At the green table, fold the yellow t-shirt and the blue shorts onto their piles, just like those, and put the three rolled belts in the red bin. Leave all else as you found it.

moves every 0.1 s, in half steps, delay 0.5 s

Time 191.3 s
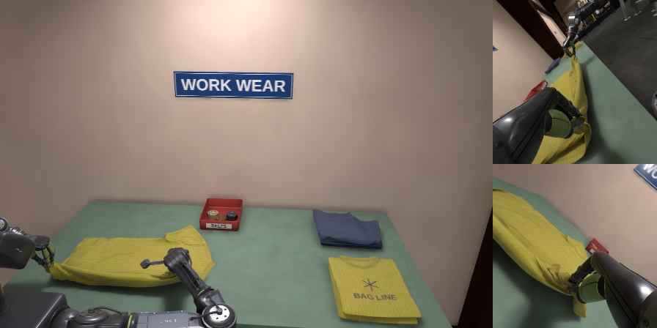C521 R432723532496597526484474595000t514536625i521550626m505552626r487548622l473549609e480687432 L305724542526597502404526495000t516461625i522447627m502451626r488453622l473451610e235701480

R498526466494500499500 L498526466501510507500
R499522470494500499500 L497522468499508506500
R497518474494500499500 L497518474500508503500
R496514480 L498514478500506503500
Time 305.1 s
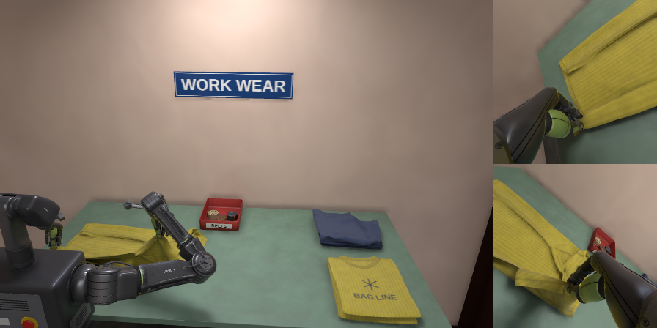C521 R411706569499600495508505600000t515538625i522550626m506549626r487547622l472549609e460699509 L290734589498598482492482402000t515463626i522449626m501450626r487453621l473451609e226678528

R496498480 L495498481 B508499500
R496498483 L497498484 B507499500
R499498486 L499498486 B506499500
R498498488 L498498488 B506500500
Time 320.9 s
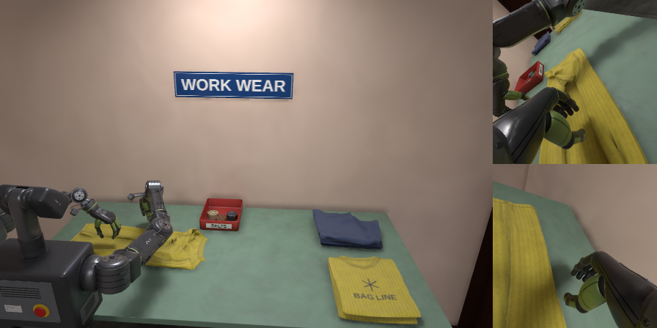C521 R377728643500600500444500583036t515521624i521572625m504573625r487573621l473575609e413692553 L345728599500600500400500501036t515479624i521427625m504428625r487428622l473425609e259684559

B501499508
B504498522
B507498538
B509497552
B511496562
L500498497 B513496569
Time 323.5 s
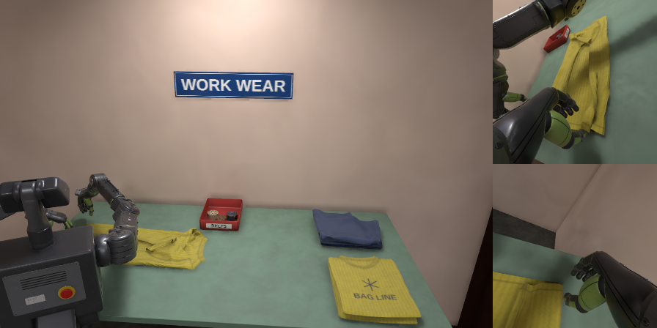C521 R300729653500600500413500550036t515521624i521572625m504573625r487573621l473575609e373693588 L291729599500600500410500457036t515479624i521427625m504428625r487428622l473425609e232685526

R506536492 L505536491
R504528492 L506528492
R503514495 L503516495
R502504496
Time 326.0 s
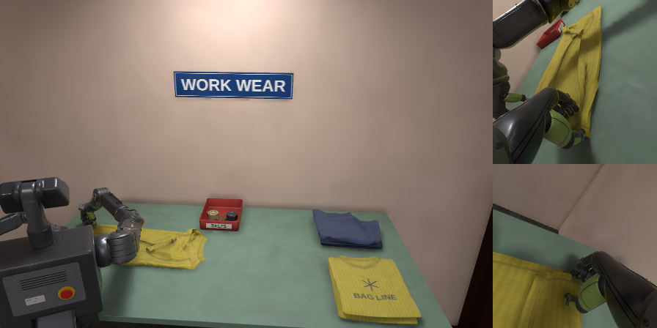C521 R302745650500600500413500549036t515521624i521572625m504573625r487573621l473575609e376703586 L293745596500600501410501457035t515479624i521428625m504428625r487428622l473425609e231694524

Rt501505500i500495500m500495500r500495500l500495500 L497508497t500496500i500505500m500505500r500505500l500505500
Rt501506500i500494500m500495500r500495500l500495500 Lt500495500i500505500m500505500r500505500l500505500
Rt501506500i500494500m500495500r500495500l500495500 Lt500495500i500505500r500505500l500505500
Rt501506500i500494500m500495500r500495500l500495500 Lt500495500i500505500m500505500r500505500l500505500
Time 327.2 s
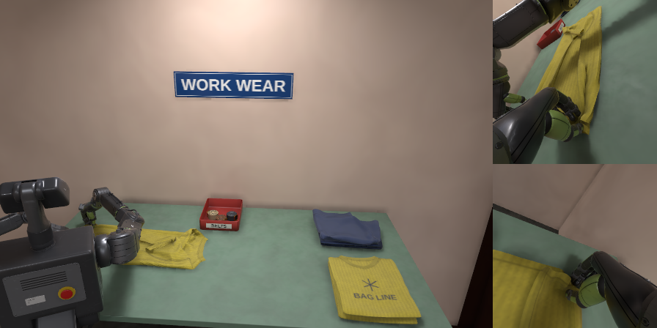C521 R302745649500600500413500549011t514528625i521554626m504554626r487554622l472556609e376703586 L293745596501600501410501457008t515466625i521441626m504443626r487446622l473444609e232694524

R503508500t504534487i498485494m501494496 Lt501488496i499508498m500504498
Rt504534485i498484492m501492495 L497508497t502477491i499515496m501506496
Rm500493496 Lt504466484i498519493m501508495
Rt504531486i495484492m500492496 Lt504465483i498520492m501510495
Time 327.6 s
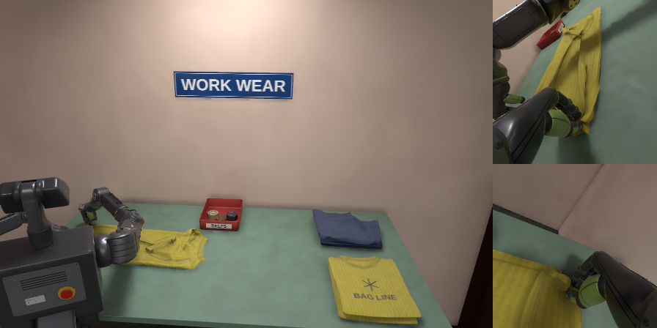C521 R302745649500600500413500549006t514529625i521549625m504549625r487548622l472550609e376703586 L293744596501600500410501457002t515462626i522443626m504447627r487453622l473450609e232694524

R502508499i496483492 Li498519491
L497506497
Lt505465483
Rt504531486i497482491
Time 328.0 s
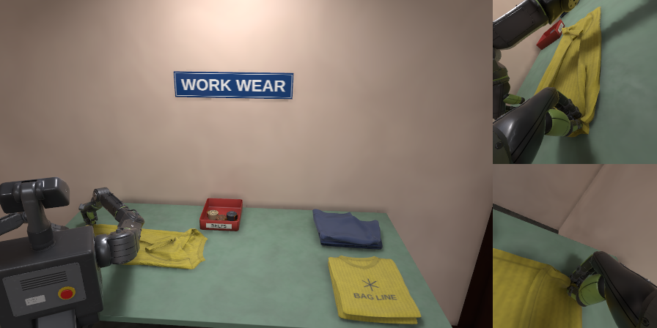C521 R302745650500600500413500549000t515536624i523549625m505548624r487547622l472549609e376703586 L293745596501600500410501457000t515461626i521446626m504448626r487453622l473451609e232694524

Li495517492
hold
Rm502492496
hold
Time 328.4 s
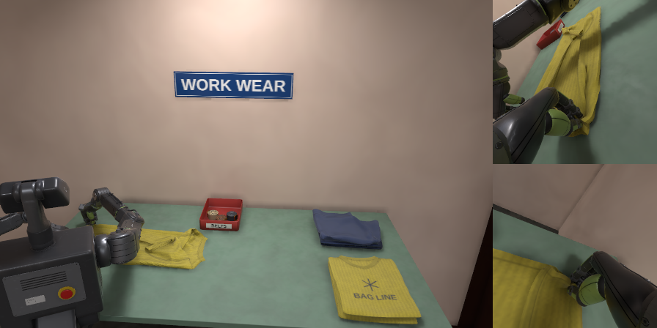C521 R302745650500600500413500549000t514536624i521549625m503548624r487547622l472549609e376704586 L293745596500600500410501457000t516460625i524447626m504448626r487453622l473451609e232694524

hold
hold
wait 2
R509500498 L505498496
R515490496 L509490495500500503500
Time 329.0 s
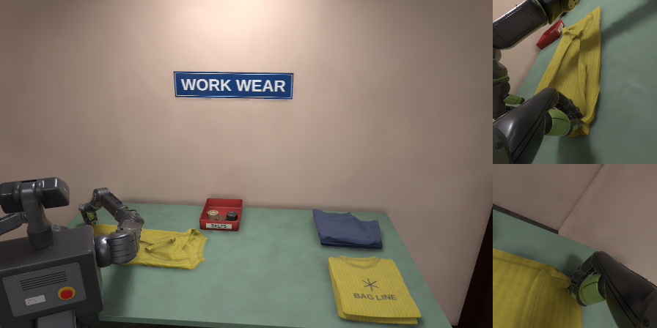C521 R302745650500600500413500549000t514536624i521549625m506548625r487547622l472549609e376704586 L293745596500600500410500457000t515460625i523447626m504448626r487453622l473451609e232694524

R525474495500500503500 L519474495
R531458493 L528458493501498504500
R536448494501500504500 L534450490501498507500
R538444492499500506500 L536448491501500507500
R540448493499500506500 L539450491499500506500t505469484
R540450493501500504500 L538452492499500506500
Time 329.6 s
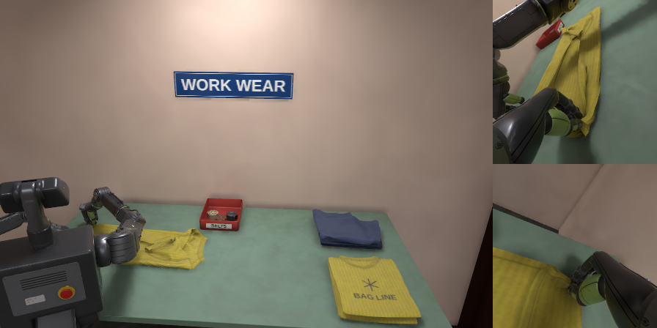C521 R304744649500600500413500549000t514536624i521550625m506548625r487547622l472549609e378704586 L294743596499600500410499457000t515460625i523447626m504448626r487453622l473451609e232693525

R542450491501500504500 L540452493501502504500e521464522
R542452491501500504500 L542452491501502504500
R542452491499500506500 L544452490501502504500
R544452490499500506500 L544452490501502504500
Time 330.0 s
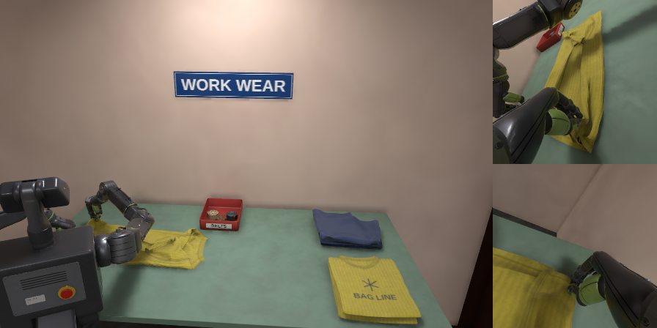C521 R312732648496600501413496549000t514536624i521550625m506548625r487547622l472549609e389703588 L302732595495600500410495457000t514457624i523447626m504448626r487453622l473451609e234686528

R544452490501500504500 L545454492501502504500
R544456490501500504500 L546456490499504506500
R545456492501500504500 L546456490499504506500
R546458490498500504500 L546458490501502504500
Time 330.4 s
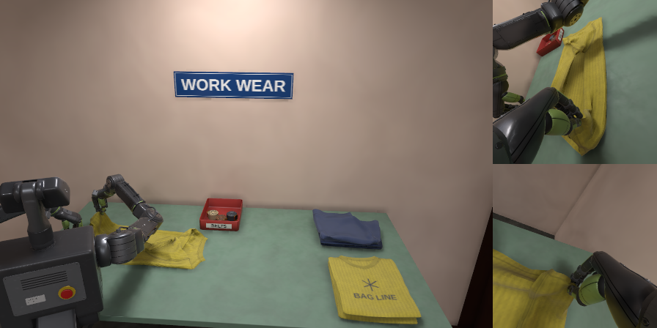C521 R321722647492600501413492549000t514536624i521550625m506548625r487547622l472549609e398702588 L311722593491600501410493458000t514457624i523447626m504448626r487453622l473451609e239678533

R545458492501500504500 L546462490501502504500
R541464490501500504500e535486495 L542466491501502504500
R531472490 L532472492
R521480493 L521480493501500502500
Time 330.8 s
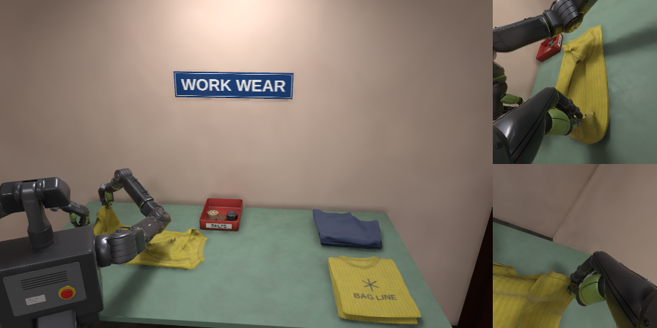C521 R330713645488599502414489550000t514536624i521550625m506548625r487547622l472549609e407700587 L321712592488599501409489460000t514456624i523447626m504448626r487453622l473451609e246672537

R507490496 L509490495
R500494497
hold
hold
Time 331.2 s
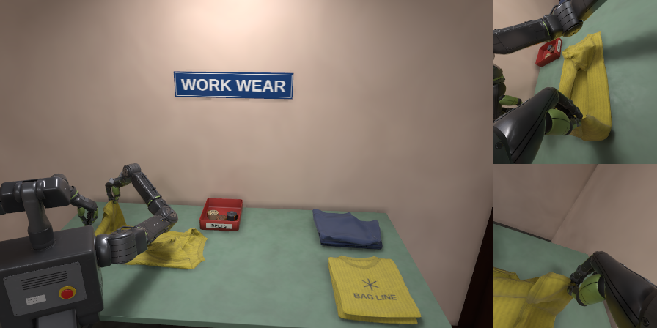C521 R339706644485599502414486550000t514536624i521550625m506548625r487547622l472549609e414697586 L330705591485599501409487461000t514456624i523447626m504448626r487453622l473451609e253666541

hold
hold
hold
R497498497
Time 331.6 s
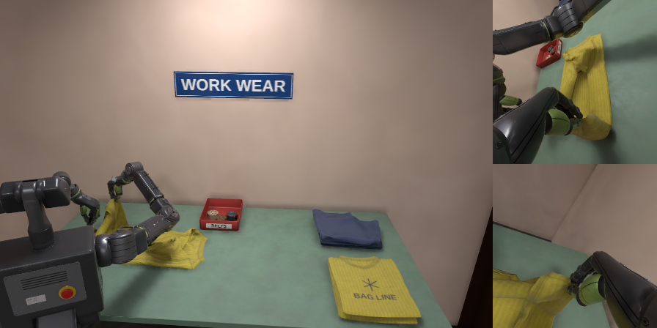C521 R340705644485599502414486550000t514536624i521550625m506548625r487547622l472549609e415697586 L331704590484599502409486461000t514456624i523447626m504448626r487453622l473451609e254665541

L497498497
R497498497
hold
hold
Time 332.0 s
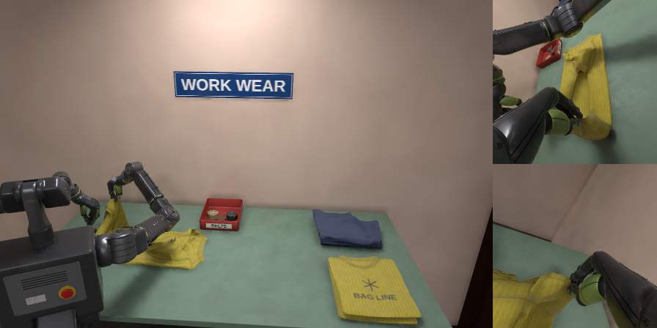C521 R340705644485599502414486550000t514536624i521550625m506548625r487547622l472549609e415697586 L331704590484599502409486461000t514456624i523447626m504448626r487453622l473451609e254665541

hold
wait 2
B498497500
B494490500
L502498496 B488478500
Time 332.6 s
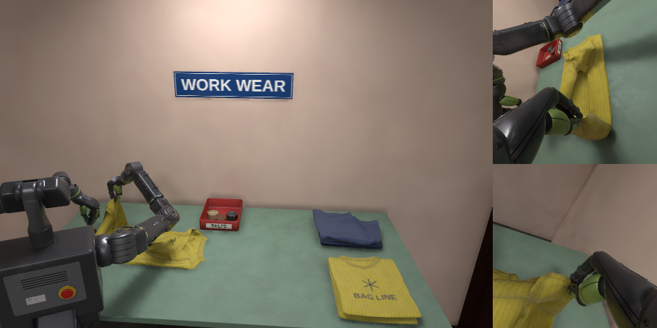C521 R340705644485599502414486550000t514536624i521550625m506548625r487547622l472549609e414697586 L331704590484599502409486461000t514456624i523447626m504448626r487453622l473451609e254665541

B481467500
R513498497500500503500 B476458500
B472451500
B470446501
R497498500 B468444501
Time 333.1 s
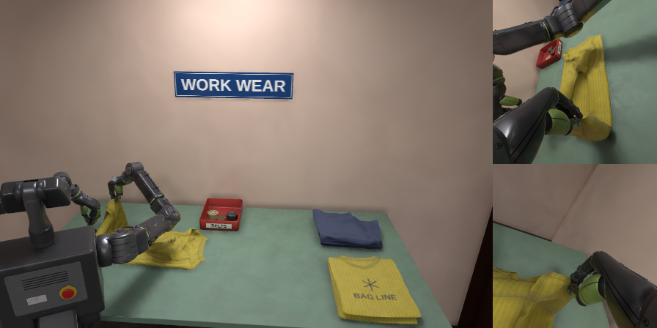C521 R344705643486599502414487550000t514536624i521550625m506548625r487547622l472549609e420697585 L335705590485599502409487461000t514456624i523447626m504448626r487453622l473451609e259665540

B469445500
B471449500
B474455500
B479463500
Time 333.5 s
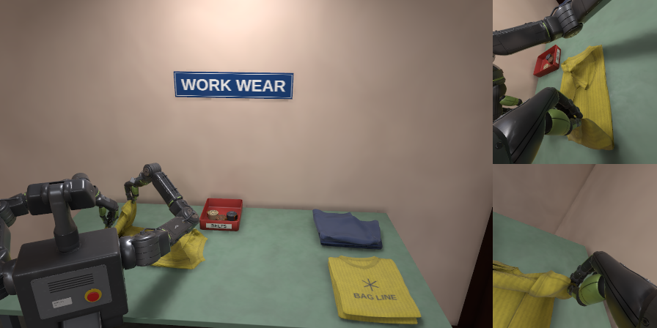C521 R365705640485599502414486550000t514536624i521550625m506548625r487547622l472549609e436697583 L356704586484599502409486461000t514456624i523447626m504448626r487453622l473451609e275665538

B485473500
B491484501
hold
hold
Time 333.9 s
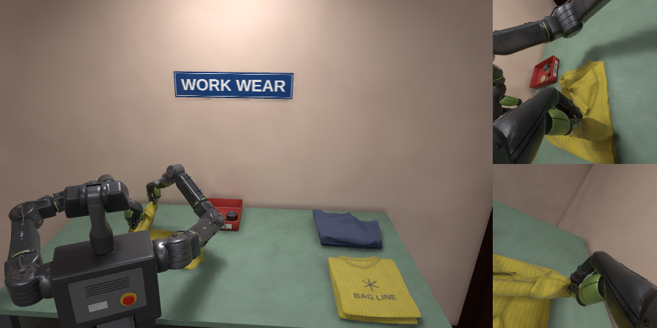C521 R394705636484599502414486550000t514536624i521550625m506548625r487547622l472549609e467697578 L385704582484599502409486461000t514456624i523447626m504448626r487453622l473451609e307665533

hold
hold
hold
hold
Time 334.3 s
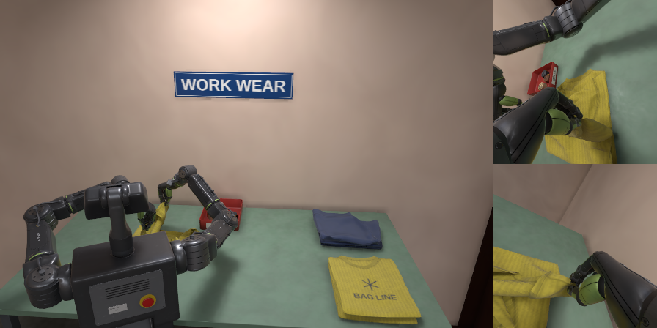C521 R402705635484599502414486549000t514536624i521550625m506548625r487547622l472549609e476697578 L393704581484599502409486461000t514456624i523447626m504448626r487453622l473451609e315666531

hold
hold
R497498497 L497498497
hold
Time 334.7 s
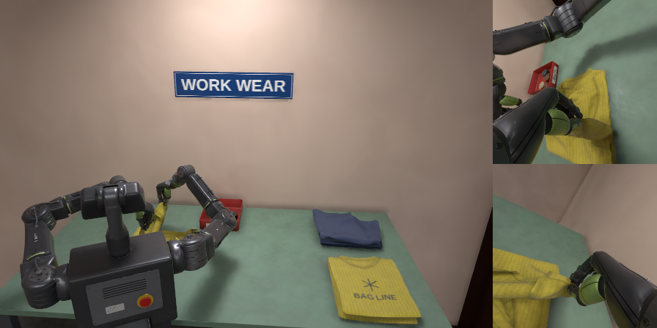C521 R402705635485599502414486549000t514536624i521550625m506548625r487547622l472549609e476697577 L393704581484599502409486461000t514456624i523447626m504448626r487453622l473451609e316665532

hold
R500496497
hold
hold
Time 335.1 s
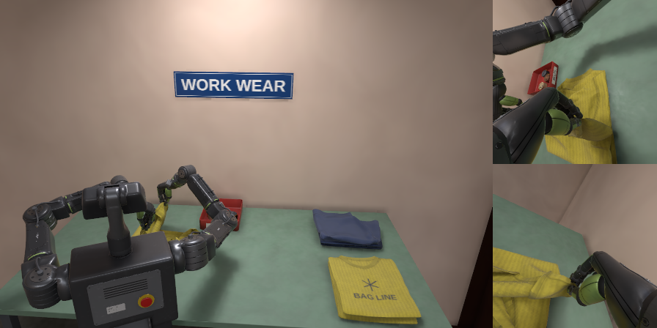C521 R402705635485599502414486549000t514536624i521550625m506548625r487547622l472549609e476697577 L393704581484599502409486461000t514456624i523447626m504448626r487453622l473451609e316665532

R502500496501500502500 L503502497
R511506494 L509506495
R519512492501500504500 L521514493500502503500
R528518490502500509500 L526518491500504503500
R531522487502500512500 L532524492500504503500
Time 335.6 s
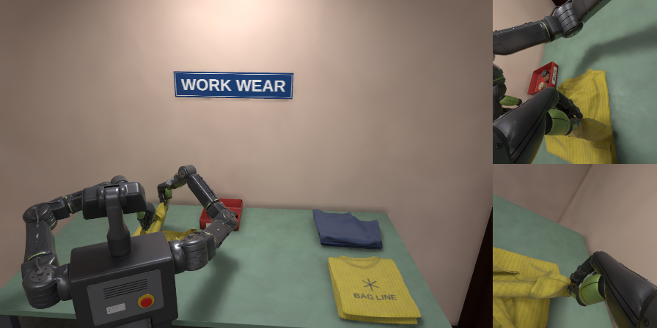C521 R402705635485599502414486549000t514536624i521550625m506548625r487547622l472549609e476697577 L393704581484599502409486461000t514456624i523447626m504448626r487453622l473451609e316665532

R534526488502500512500 L534526490500504503500
R532528489502500512500 L534528490500504503500
R532528489502500512500 L534528490501506502500
R532528489502500509500 L535530492501506502500
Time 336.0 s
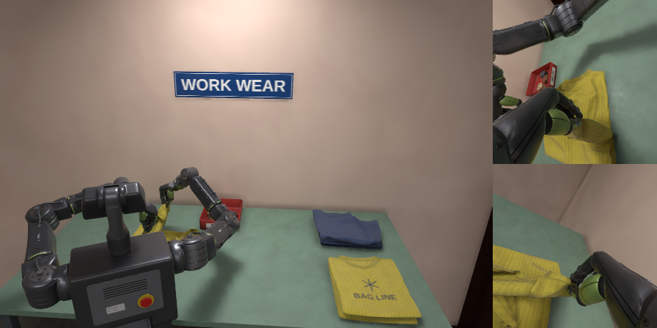C521 R405708634481598503415482549000t514536624i521550625m506548625r487547622l472549609e481700575 L397707580483599502409485462000t514456624i523447626m504448626r487453622l473451609e319666533

R532528489502500509500 L532530492500504503500
R531528490502498512500 L532530492501504504500
R531530490502498512500 L532530492
R529530491502498509500 L532532492500504503500
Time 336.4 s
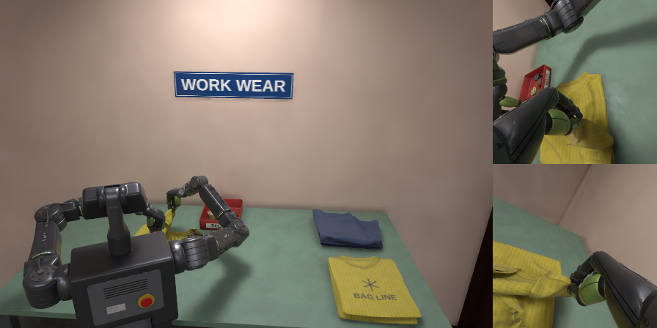C521 R412714632473596504417474549000t514536624i521550625m506549625r487547622l472549609e491706569 L404714579481598502408483466000t514456624i523447626m504448626r487453622l473451609e324669536

R528530493504496507500 L531532493500504503500e535510510
R529530494504496507500 L531532493501504504500e532506507
R529530494502496509500 L529532494
R526530494501496507500 L528532493500504503500
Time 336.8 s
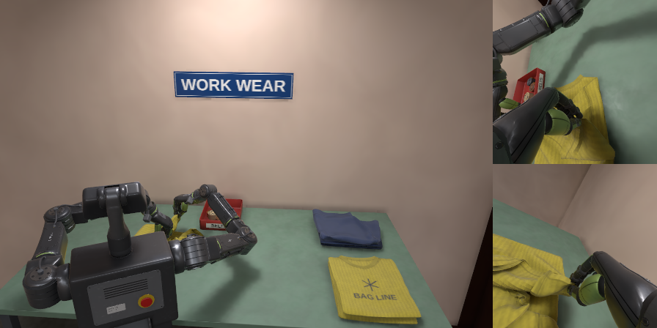C521 R418720630466594505418468548000t514536624i521550625m506549625r487547622l472549609e496709563 L411720578479598503407481468000t514456624i523447626m504448626r487453622l473451609e329671538

R525526495502498506500 L525530492500504503500
R519522495502498506500 L519522495
R512516495 L515516496501502502500
R505506496 L506508498
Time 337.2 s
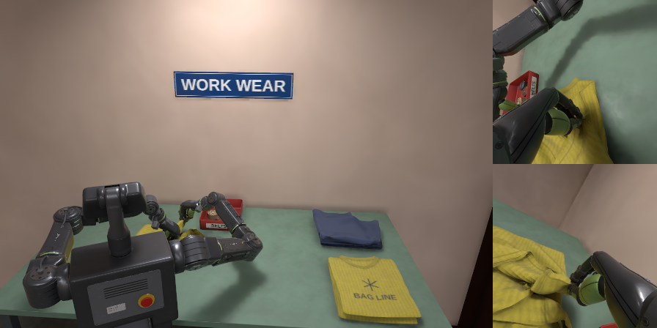C521 R425728629459591506420461545000t514536624i521550625m506549625r487547622l472549609e503714556 L419728577476597503407478471000t514456624i523447626m504448626r487453622l473451609e337673540

L502502496500500500500
hold
hold
L499496498
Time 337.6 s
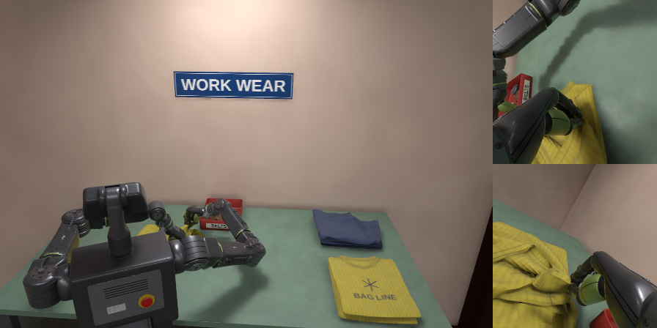C521 R430733628455589507421457544000t514536624i521550625m506549625r487547622l472549609e504716553 L423733576475597504407477473000t514456624i523447626m504448626r487453622l473451609e341676541

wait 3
R496492498 L493492495
R490484500500500497500 L489484493
R482476500501500494500 L482476491500498497500
R479470499501500494500 L477470491
R474464500499500493500 L470464489500498497500
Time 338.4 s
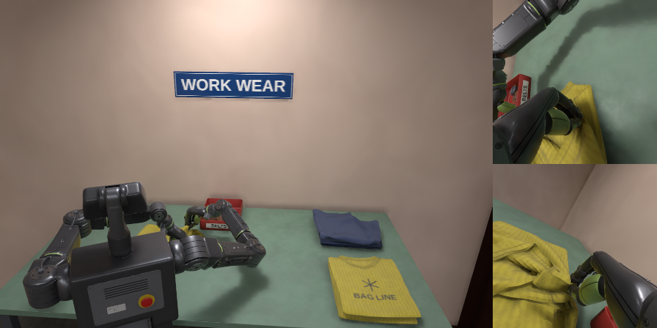C521 R430733628455589507421457543000t514536624i521550625m506549625r487547622l472549609e505716552 L424734576474597504407476473000t514456624i523447626m504448626r487453622l473451609e343676541

R470462501499502493500 L469460484502498496500
R468462503499502493500 L466460484501498494500
R468462503499502493500 L465462482499498496500e464478488
R468464503498502491500 L465464482499498496500
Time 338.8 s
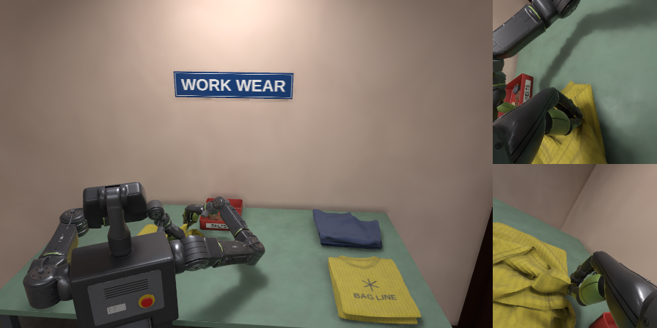C521 R427729629458591507420460544000t514536624i521550625m506549625r487547622l472549609e503715555 L420730575476597504407478472000t514456624i523447626m504448626r487453622l473451609e338674541

R468464503498500491500 L465464482
R467464501500500490500 L462466482499498496500
R467466501500502490500 L462468482499500496500
R467468501500502490500 L462468479498500494500
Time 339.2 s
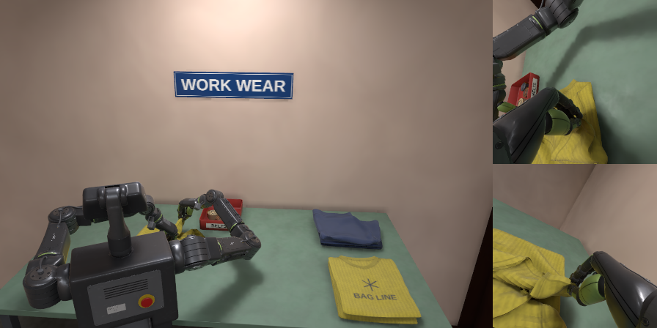C521 R421722630463593506418465545000t514536624i521550625m506549625r487547622l472549609e499711561 L413722572479598503406481471000t514456624i523447626m504448626r487453622l473451609e330671538

R467468504500502490500 L462468479498500494500
R466468502500502490500 L461470478498500494500
R466468502498502491500 L459472479501500494500
R466468502498502491500 L458472478501500494500
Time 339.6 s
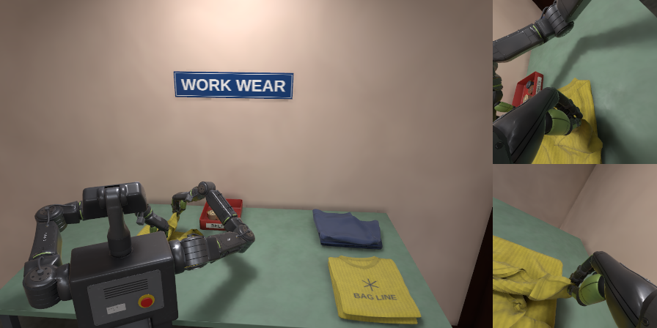C521 R414715631470595505416471546000t514536624i521550625m506549625r487547622l472549609e492707567 L406715569482598503406484470000t514456624i523447626m504448626r487453622l473451609e321668535

R466470502498502488500 L460474476498500494500
R468474503500502490500 L462476477
R473478502499502493500 L468480480499500496500e471496477
R479484499501500494500 L474484485e476496481
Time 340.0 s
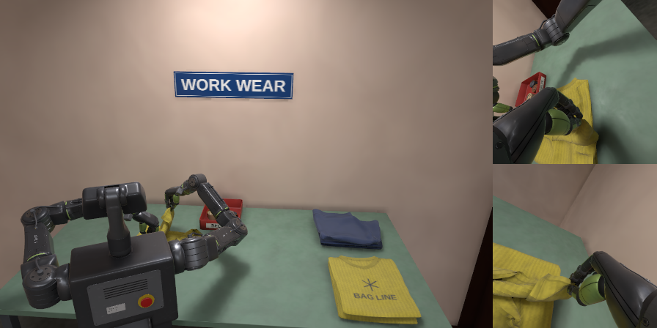C521 R407709632477597504415478547000t514536624i521550625m506549625r487547622l472549609e485703573 L397709565487599503405488470000t514456624i523447626m504448626r487453622l473451609e311668530

R486486499501500494500 L483488488499500498500e484500487
R492492499 L491494492499500498500e492502494
hold
hold
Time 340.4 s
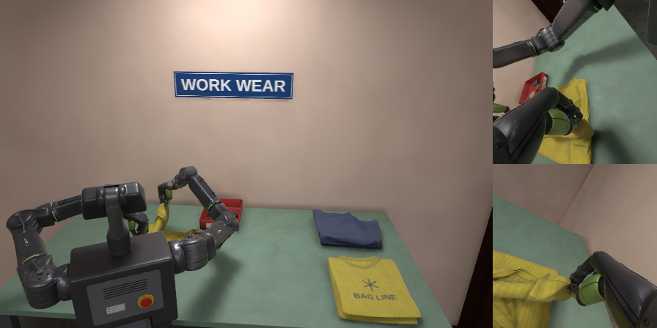C521 R402704633483599503414484549000t514536624i521550625m506549625r487547622l472549609e478699576 L390704561490599502405491470000t514456624i523447626m504448626r487453622l473451609e305668526

hold
hold
hold
hold
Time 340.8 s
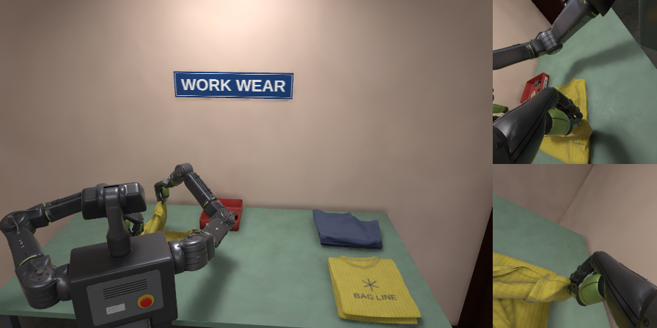C521 R399703634486599503414487549000t514536624i521550625m506549625r487547622l472549609e474696578 L387703559492600502405492470000t514456624i523447626m504448626r487453622l473451609e301667522

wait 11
B502504500
B508513500
R495498497500500500500 B515524500
B521535500
R489498499 B527544500
B531550500
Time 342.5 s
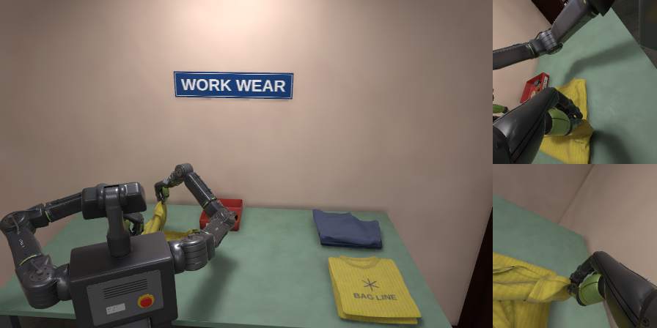C521 R399703634486599503414487549000t514536624i521550625m506549625r487547622l472549609e474696578 L387703559491600501405492470000t514456624i523447626m504448626r487453622l473451609e301667522

B533553500
B533554500
B531552499
B528547499
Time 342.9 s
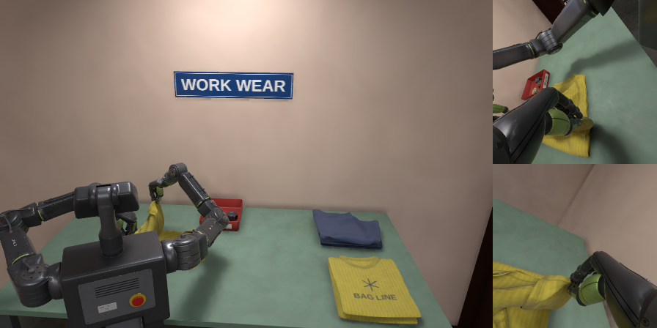C521 R386703636486599503414486549000t514536624i521550625m506549625r487547622l472549609e457696581 L374703562491600501405492470000t514456624i523447626m504448626r487453622l473451609e284668525

B524540500
B519530501
B512519500
B505508500
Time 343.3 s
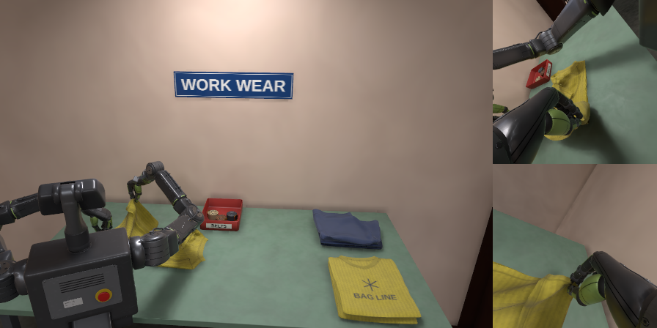C521 R359703641486599503414487549000t514536624i521550625m506549625r487547622l472549609e432696585 L347703567492600501405492470000t514456624i523447626m504448626r487453622l473451609e258667530

hold
hold
hold
hold
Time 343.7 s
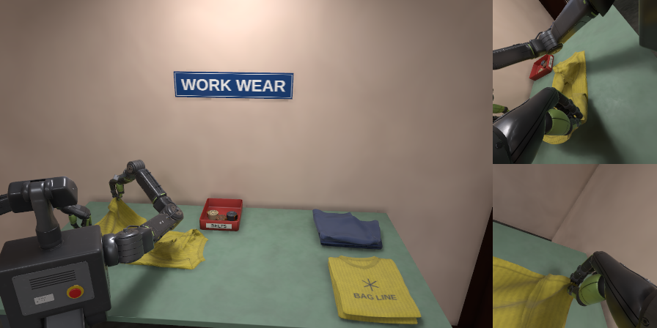C521 R340702644487599503414487549000t514536624i521550625m506549625r487547622l472549609e416696588 L328703569492600501405493470000t514456624i523447626m504448626r487453622l473451609e243667533

hold
L496498498
hold
hold
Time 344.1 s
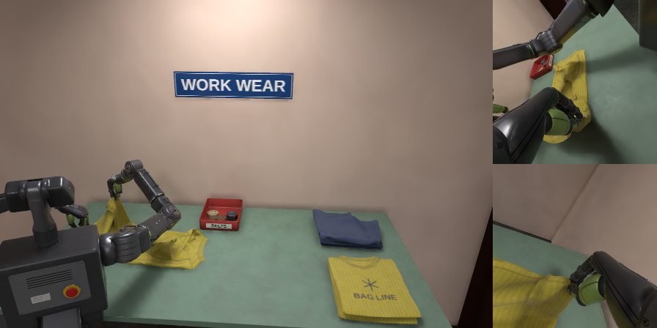C521 R341702644486599503414486549000t514536624i521550625m506549625r487547622l472549609e416696588 L329703569491600502405492470000t514456624i523447626m504448626r487453622l473451609e242667533

hold
hold
hold
hold
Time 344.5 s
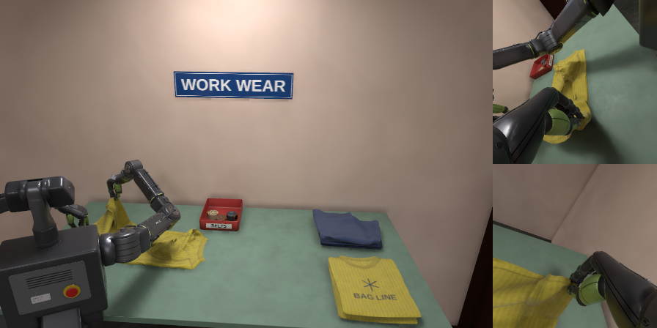C521 R340703644486599503414487549000t514536624i521550625m506549625r487547622l472549609e415696588 L328703570492600501405492470000t514456624i523447626m504448626r487453622l473451609e242667533

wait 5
R493500498 L492502496
R486504499500500497500 L486506496500498497500
R479510499 L478510495499498496500
R472512500499500496500 L471514493499498496500
R467518501499500496500 L464520491499496493500
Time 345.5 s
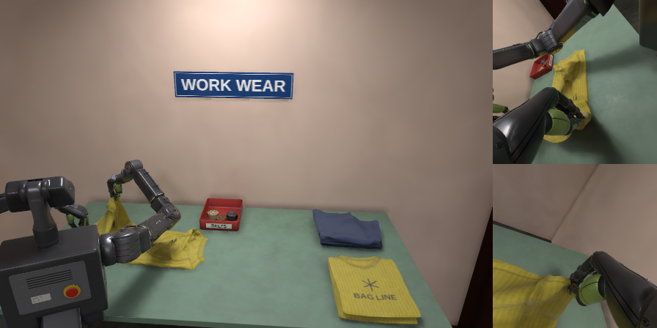C521 R340703644486599503414486549000t514536624i521550625m506549625r487547622l472549609e415696588 L328703570491600501405492470000t514456624i523447626m504448626r487453622l473451609e242667533

R462522501501500494500 L460524492499496493500
R460526502499500493500 L458526493499496493500
R460526502499500493500 L459526495499496493500
R463526502501500494500 L461528493498496491500
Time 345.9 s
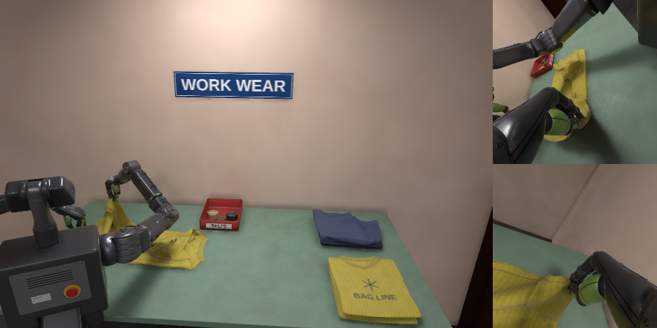C521 R337705644488599502414489549000t514536624i521550625m506549625r487547622l472549609e412696589 L324705569494600501405494469000t514456624i523447626m504448626r487453622l473451609e238671530

R466528502501502494500 L462528495498496491500
R466530502499502493500 L463528496499496493500
R466528502498500494500 L465528495499496493500
R467528504499500496500 L466528497499494493500
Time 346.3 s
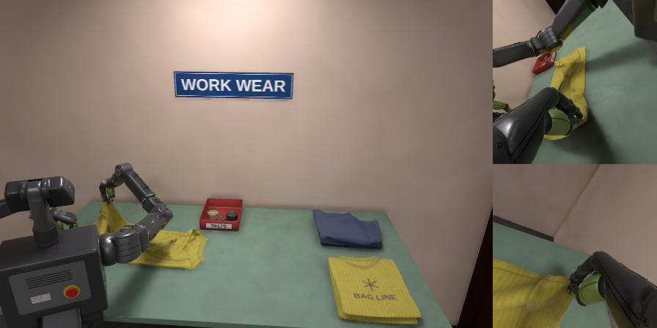C521 R328711645493600501413493549000t514536624i521550625m506549625r487547622l472549609e405697590 L316711568499600500406499466000t514456624i523447626m504448626r487453622l473451609e231677522

R467530504501500494500 L467528501499494493500
R468532503 L468530503498496494500e487518472
R470532504 L470530501499498496500e490516475
R473532504 L473530502500498497500e489512478
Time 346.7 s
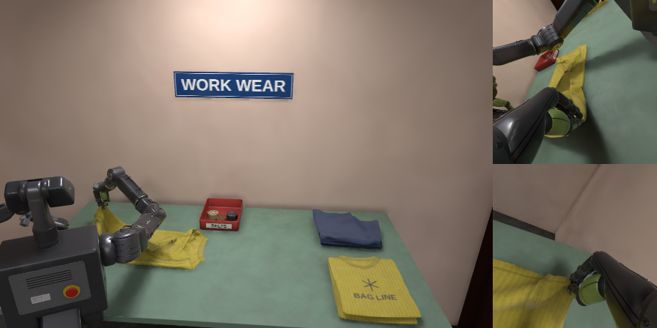C521 R321718646497600500413498549000t514536624i521550625m506549625r487547622l472549609e397697591 L308718568505600499407504463000t514456624i523447626m504448626r487453622l473451609e225684514

R473536504 L473532502e493516482
R471534503 L471530503499498498500
R473534504 L474532503499498496500
R474538503 L476536502
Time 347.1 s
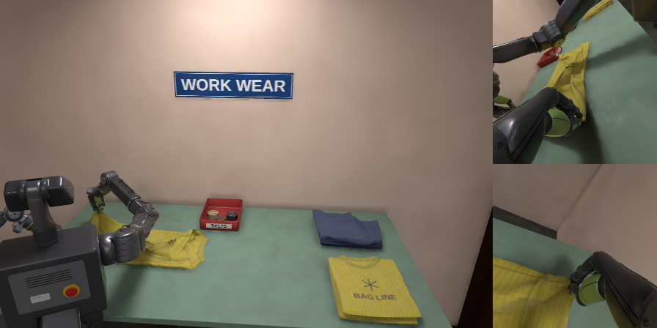C521 R314725648500600500413500549000t514536624i521550625m506549625r487547622l472549609e391698590 L301724568509600499409508459000t514456624i523447626m504448626r487453622l473451609e222688508

R477536503 L477532503500498497500
R480532504 L480528504
R483528501 L483524501499498498500
R489520499 L490518500
